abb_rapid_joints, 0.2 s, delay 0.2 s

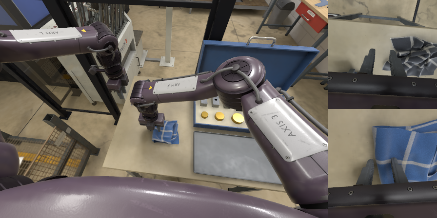R joints 89 -16 -121 69 -66 9 -3, 427 93 15, 0 -9 -100, -1 -100 9, 33. L joints 106 42 -119 87 -72 12 44, 537 263 137, 0 0 -100, 100 0 0, 28. Torso joints 769. Base. Head 7 56. Camera 128 11 648, 56 7 -83, 12 -99 0
T_ROB_R: MoveAbsJ [88.9,-15.5,-121.3,68.7,-65.6,9.3,-3.4], vmax, fine, tool0;
T_ROB_R: g_MoveTo 33.4;
T_ROB_L: MoveAbsJ [105.9,41.8,-119.4,87.4,-71.6,12.2,44.5], vmax, fine, tool0;
T_ROB_L: g_MoveTo 27.6;
Set_torso [769.0];
Set_base [0.0,0.0,0.0];
Set_head [6.9,55.5];

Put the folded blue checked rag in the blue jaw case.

T_ROB_R: MoveAbsJ [88.8,-15.2,-121.4,68.9,-65.5,9.2,-3.6], vmax, fine, tool0;
T_ROB_R: g_MoveTo 23.4;
Set_base [0.0,0.1,0.0];
